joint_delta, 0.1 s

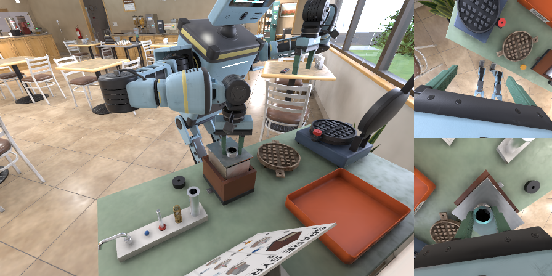R joints 123 65 -96 121 -87 89 -80, 429 -303 179, 0 0 -100, -70 -72 0, 42. L joints 126 38 -66 115 111 -114 83, 399 166 358, 0 1 -100, 0 -100 -1, 110. Torso joints 405. Base. Camera 759 -692 555, -64 54 -54, 66 75 -3

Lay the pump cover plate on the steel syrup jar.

R492501497501491492500490
